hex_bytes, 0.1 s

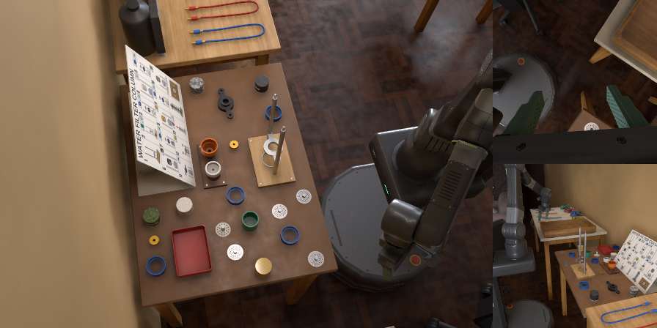R 421 1198 293, 23 95 -20, -65 0 -76, 76. Base. Camera 1499, 3 90 43, 100 -3 0

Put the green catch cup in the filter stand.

75B8268307B084B8C44F7800800800
